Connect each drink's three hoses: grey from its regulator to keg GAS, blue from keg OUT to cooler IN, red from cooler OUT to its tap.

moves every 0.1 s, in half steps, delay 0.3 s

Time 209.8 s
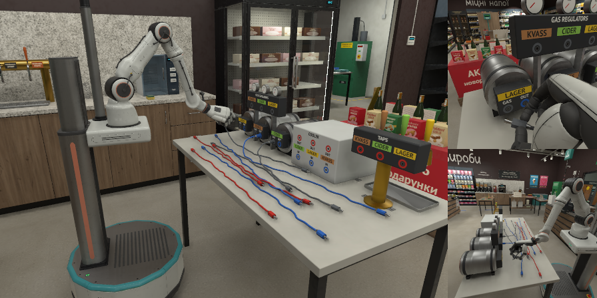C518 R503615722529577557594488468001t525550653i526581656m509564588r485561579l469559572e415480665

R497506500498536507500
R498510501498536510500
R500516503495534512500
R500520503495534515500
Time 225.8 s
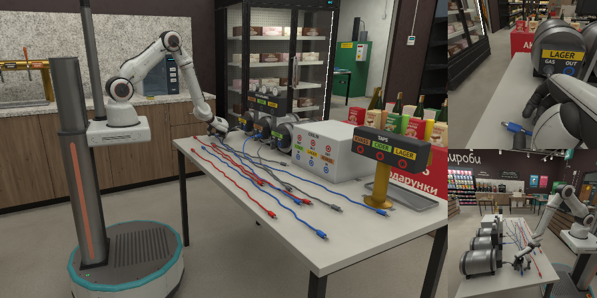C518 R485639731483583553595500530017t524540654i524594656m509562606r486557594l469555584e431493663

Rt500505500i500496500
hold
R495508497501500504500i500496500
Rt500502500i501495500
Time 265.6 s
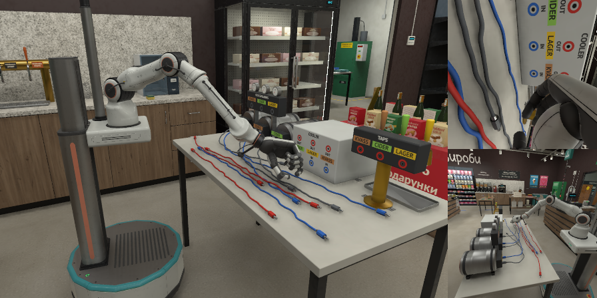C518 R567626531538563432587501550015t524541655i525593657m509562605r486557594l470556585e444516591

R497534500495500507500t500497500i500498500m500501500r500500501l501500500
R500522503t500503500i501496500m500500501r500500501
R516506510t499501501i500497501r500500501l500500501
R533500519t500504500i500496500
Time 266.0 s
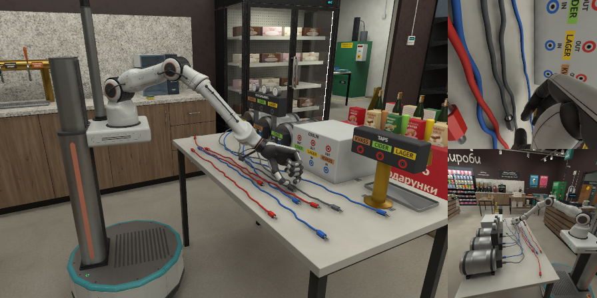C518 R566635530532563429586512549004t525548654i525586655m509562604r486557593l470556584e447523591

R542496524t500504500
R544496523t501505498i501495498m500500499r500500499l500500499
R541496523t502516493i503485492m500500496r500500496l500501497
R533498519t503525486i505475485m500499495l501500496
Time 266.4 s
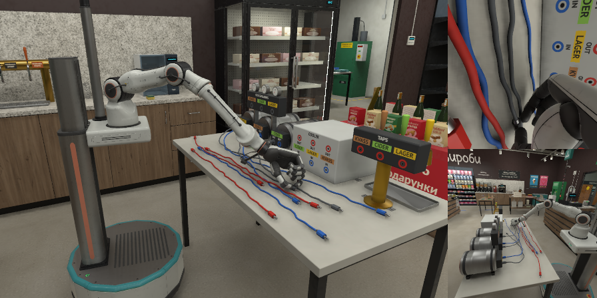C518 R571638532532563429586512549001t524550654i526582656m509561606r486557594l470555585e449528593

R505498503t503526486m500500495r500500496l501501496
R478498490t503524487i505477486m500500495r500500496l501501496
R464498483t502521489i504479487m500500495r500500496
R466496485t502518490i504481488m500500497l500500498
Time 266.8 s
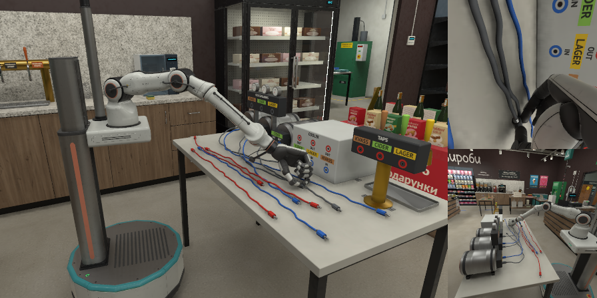C518 R579637536531562428586512549000t525551655i526581657m509561601r486557590l470556581e451533596

R478480493502498499500t501512493i503487492m500500501r499500500l501500500
R490460501503496497500t500499498i500500496m500500506r500500503l501499503
R498450504503488492500t499490500i497509498m500501509l501497504
R498454507508482488500t499489501i498512500r500500503l501498504
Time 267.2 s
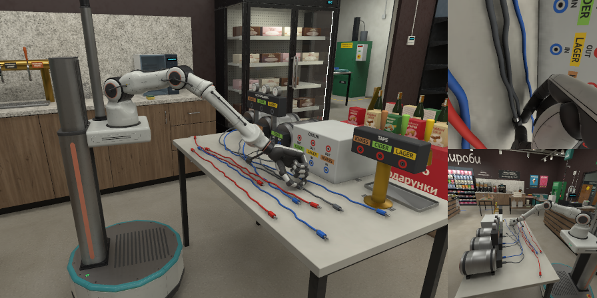C518 R573637533532562429586512549000t525552655i528582658m509561596r486557586l470557578e449527593

R495466507509484489500i498510502m500500503r500500503l500500503
R495476507506488492500m500500501r500500503l500500502
R495488504505494496500t500499500r500500503l500501502
hold
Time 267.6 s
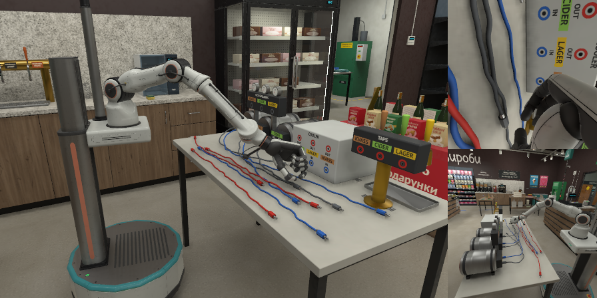C518 R574629534542562434582505557009t525545654i525589656m509562605r486557590l470554582e446521591

Ri500499500
hold
R498494501
R498478501
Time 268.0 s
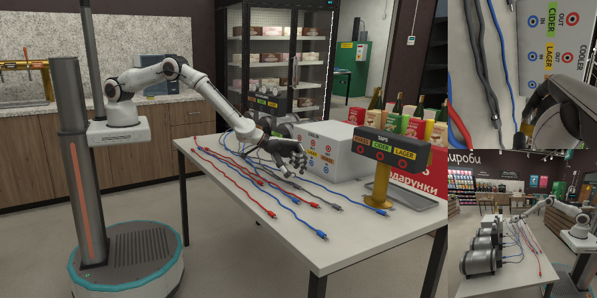C518 R574626535547563439579500561015t524541655i525592657m509562605r486557594l470556585e445520590

R498460501
R497442503
R497436503
R497442503
R497458503
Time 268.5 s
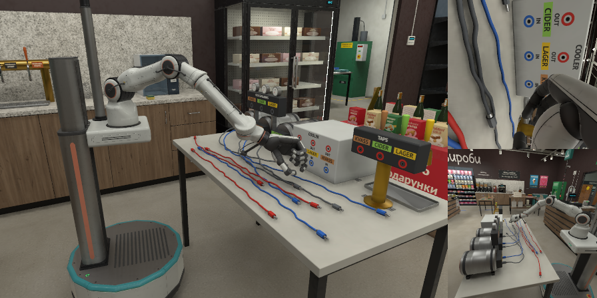C518 R574622535547563438579500561015t524541655i525592657m509562605r486557594l470556585e444517590

R498476501
hold
hold
B500499500
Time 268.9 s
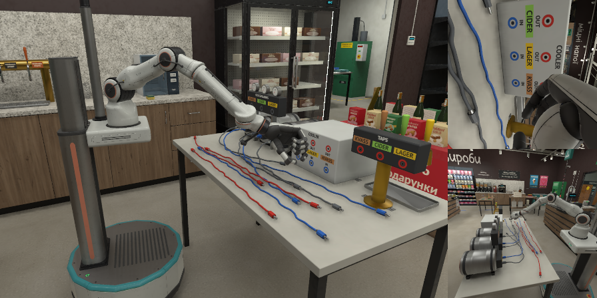C518 R574610535547563438579500561015t524541655i525592657m509562605r486557594l470556585e441510591

B500494500
B501484500
B501473500
B501462500
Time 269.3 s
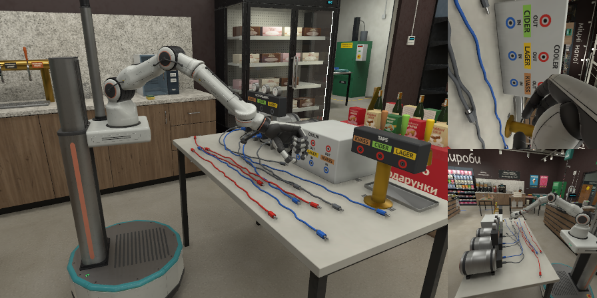C518 R574609534547563438579500561015t524541655i525592657m509562605r486557594l470556585e442509591

B502453500
B502446500
B502440500
B502436500
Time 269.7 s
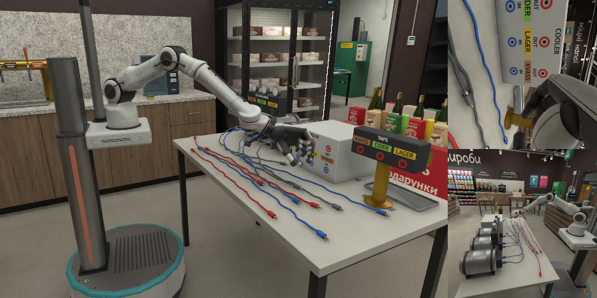C518 R579609520547563438579500561015t524541655i525592657m509562605r486557594l470556585e446509576

B503435500
B503435500
B502437500
B502440500
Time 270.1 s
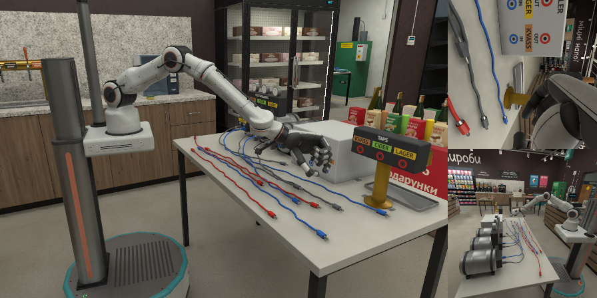C518 R587610497547563438579500561015t524541655i525592657m509562605r486557594l470556585e453509557

B502447500
B502455500
B501464500
B501474500
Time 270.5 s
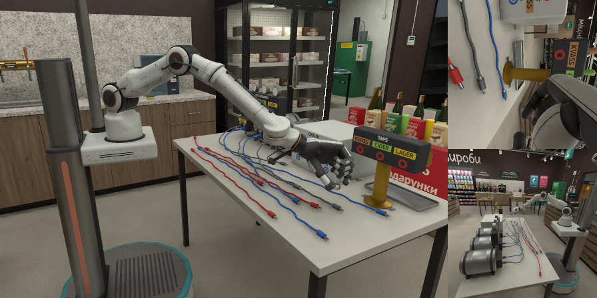C518 R596610468547563439579500561015t524541655i525592657m509562605r486557594l470556585e464509525

B500486500
hold
hold
hold
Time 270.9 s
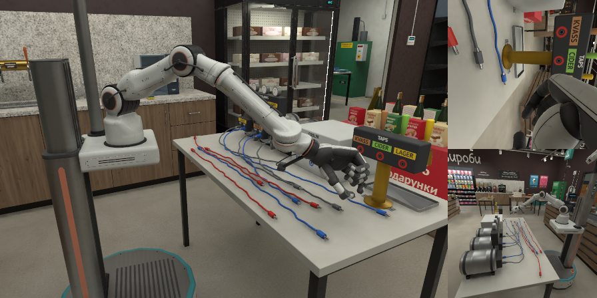C518 R600610457547564439579500561015t524541655i525592657m509562605r486557594l470556585e467509514

hold
hold
hold
hold
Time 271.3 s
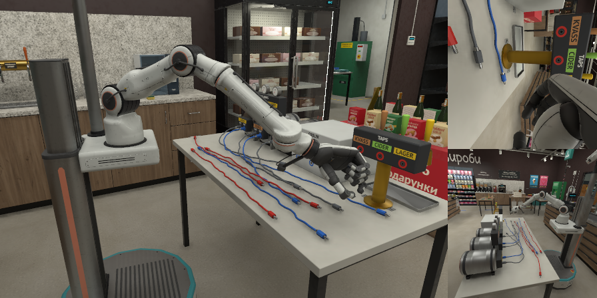C518 R600610458547563438579500561015t524541655i525592657m509562605r486557594l470556585e467509514

R498502525500502500500
R498506549500504500500
R496510569499506498500
R494510573499508498500
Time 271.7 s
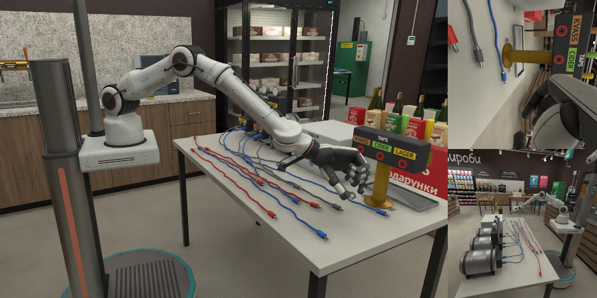C518 R600610459547563438580500560015t524541655i525592657m509562605r486557594l470556585e468509515

R494510576500508500500
R497508576498506501500
R496510578498506501500
R496522578500508500500
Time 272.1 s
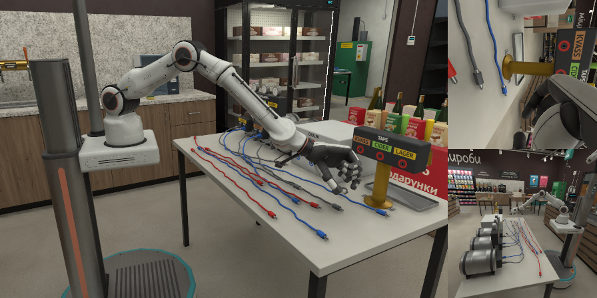C518 R599612474544563436583499556015t524541655i525592657m509562605r486557594l470556585e469504523

R496538575500508500500
R496552556500508500500
R497548524
R497534503
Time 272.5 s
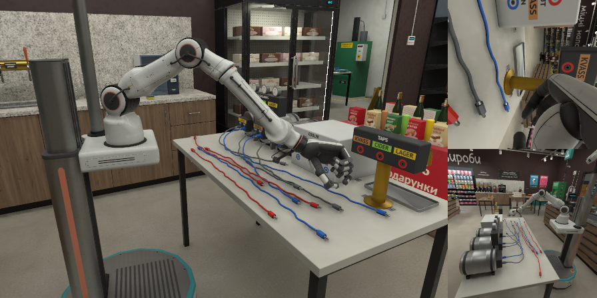C518 R599617489541563434585500553015t524541655i525592657m509562605r486557594l470556585e470503530

R497512500
hold
R498496501
Ri500499500
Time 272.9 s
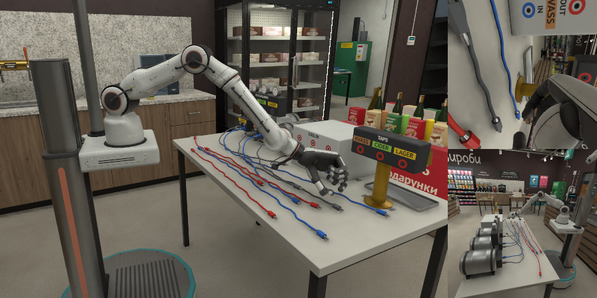C518 R599626494539563433586500550015t524541655i525592657m509562605r486557594l470556585e474509534

R499508496t500506500i500494500
R502522490t500512500i501489500
R502536487t501504498i501496498m500500499
R502542487t501512494i502488493m500500496r499501497l500500497
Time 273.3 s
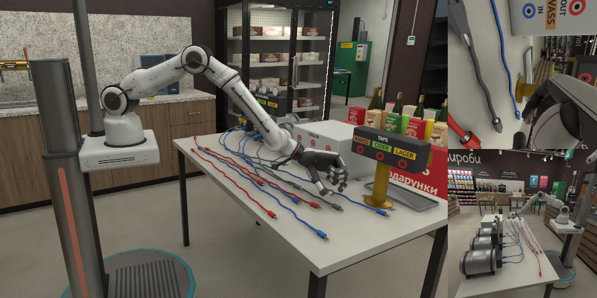C518 R599626494539563433586500550013t524542655i525591657m509562605r486557594l470556585e474509533

R501536492t500499500i500497500m499500500r499500500l500500501
R499524498r500500501l500500501
R507510508t499498503m500500503r500500502
R520502514t501504499i501496499m500500501r500501500l500500499
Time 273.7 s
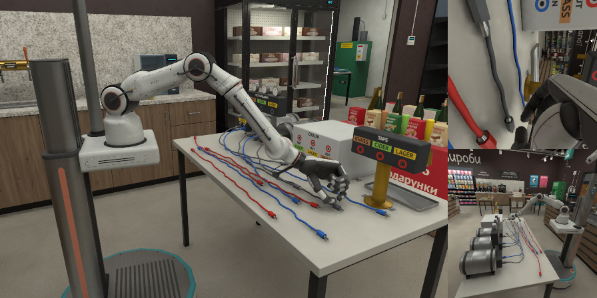C518 R600635491539563433586500550000t525553651i526579653m509562603r486557592l470556583e477516531

R530498519t502516493i503485492m500500496r500501496l501501497
R534498524t503524487i505477486r500500496l501501496
R535498525t503520490i504480489m500500495r500500496l502501496
R534498524t501516492i503484491m500500495r500500496l501501496
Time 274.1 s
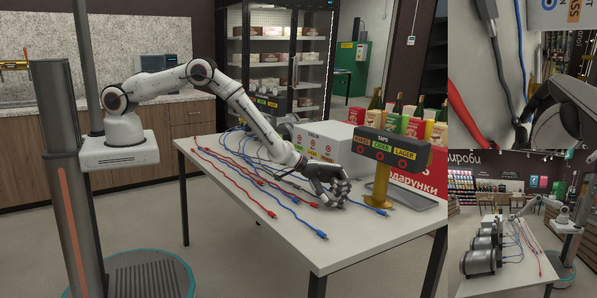C518 R603637493539563433586500550000t524551654i526581656m509561605r486557593l469556584e478519532

R532498522t501511495i503488493r500500496
R530498519t500507497i501492495m500500497l500500498
R514488520t501503499i501496498m500500499r500500499
R491472521499498498500t501500500i499500500m500500502r500500502l500500502
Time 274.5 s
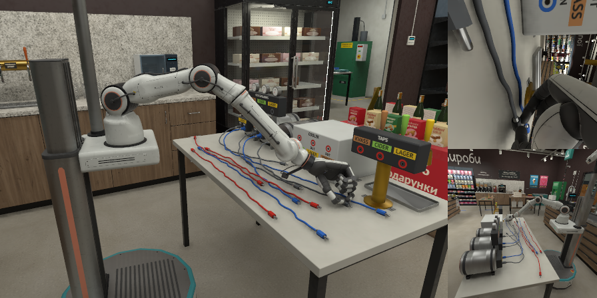C518 R612637498539563433587500550000t525551654i526580657m509562597r486557587l470557578e481526536

R465462533t500499499i500501500
R435472550500496500500t499496500i499505500m500500503r500500503
R417482563500494500500t499491501i499509500m500500503r500500503l500500502
R414486566500496500500t500490501i499511500m500500503r500500503l500498504
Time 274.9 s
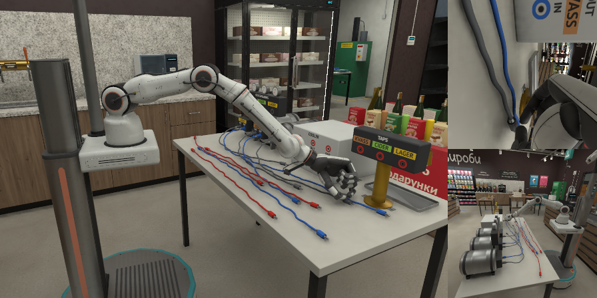C518 R611632504540563433586500551000t525552654i526580657m509561598r486557588l470557579e480521538

R417486566498496501500t500493500m500500503r500500503
R414486566500496503500t500497500m500500503r500500503l500500502
R413486567500498503500m500501504l501500501
R416486565500498503500i500500499
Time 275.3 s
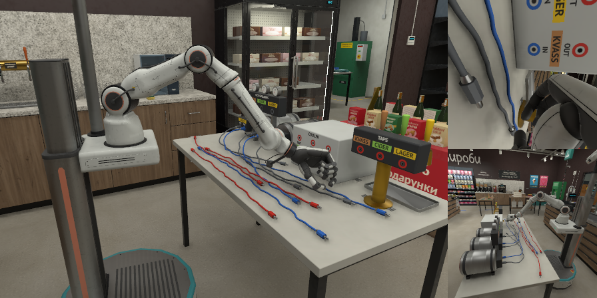C518 R594629518544562435583499555013t525542655i525592657m509561602r486557592l469555583e474505544

R428488557500498503500
R446490541498498501500
R466494524
R485498507
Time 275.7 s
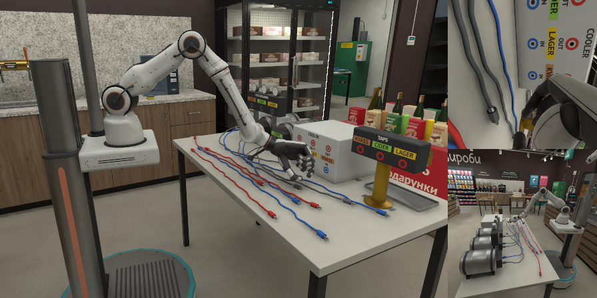C518 R577626532545563437582499558015t524541655i525593656m509562605r486557594l470556584e467494551

R497498500501500502500
hold
hold
hold
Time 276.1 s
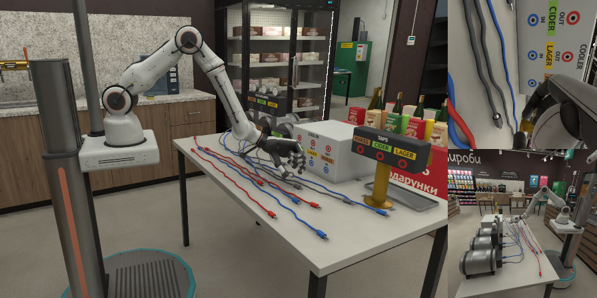C518 R572626535545563437581500558015t524541655i525593656m509562605r486557594l470556584e466492553

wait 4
R500518500
R502540499
R502552499501500502500
R503552500
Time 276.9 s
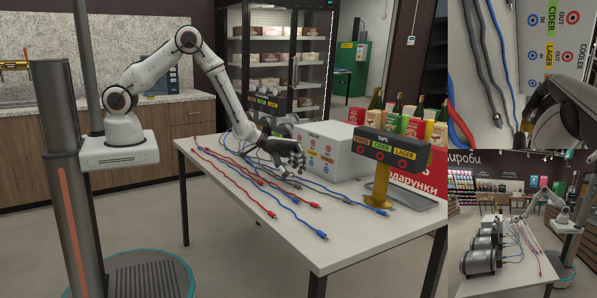C518 R573626535545563437581500558015t524541655i525593656m509562605r486557594l470556584e466493553

R500542500
R498528501
R497512500
hold
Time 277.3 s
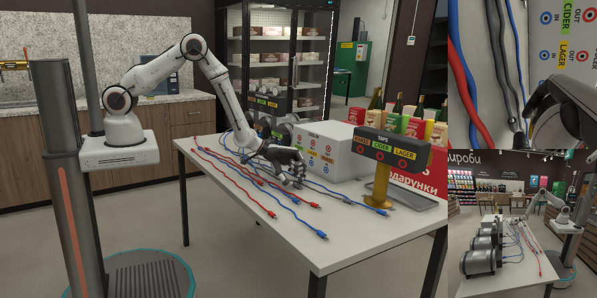C518 R573637535544564437582501558015t524541655i525593656m509562605r486557594l470556584e472501553

hold
Rt501502500i500498500
Rt501505500i501496500
hold
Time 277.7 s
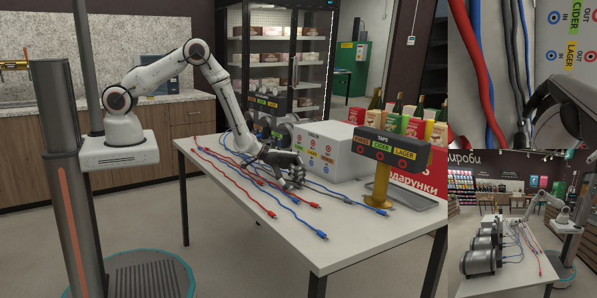C518 R573639535545564437581500558015t524541655i524593656m509562605r486557594l470556584e472502553

Ri501495500
Ri500495500
Rt500501500i500495500
Rt500502500i500495500
Rt500503500i501494499
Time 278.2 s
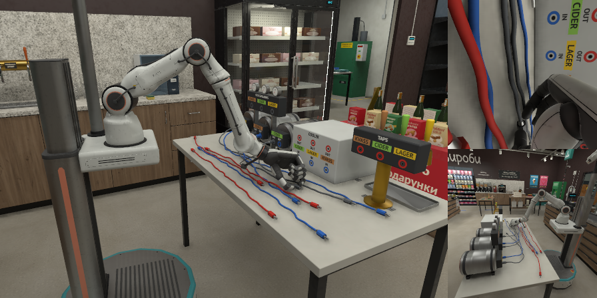C518 R574639536545564437581500558009t524545654i525590657m509562605r486557594l470556584e472502553

Ri501494499
Rt500503500i500499499
Rt500503500
Rt500503500
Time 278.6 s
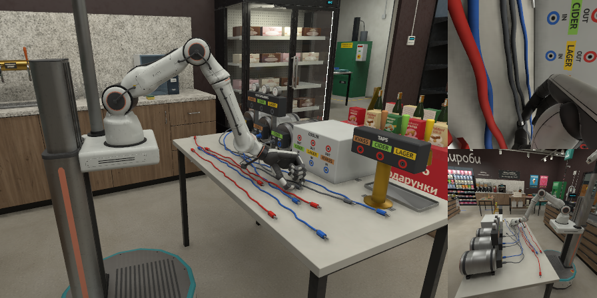C518 R574639536545564437581499558005t524548655i525587657m509562605r486557594l470556584e472502553

Rt500503500
Rt501503498i501495498m500500499
Rt502514492i503484492m500500496r499501497l500500497
Rt504524486i505474485m500499495r500500496
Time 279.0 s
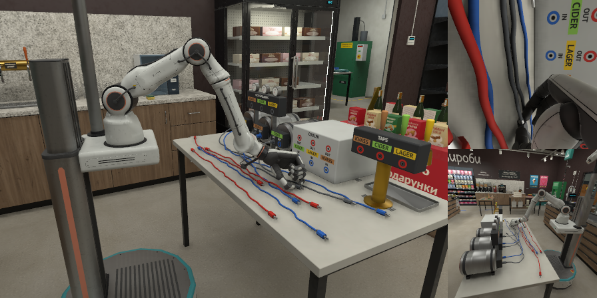C518 R574639535545564437581499558002t524551655i525587657m509562605r486557594l470556584e472502553

Rt504527485i506472484m500500495r500500496l501501496
Rm500500495r500500496l501501496
Ri505472483m500500496r500500496
Rt505527484m500500496r500501496l500501497
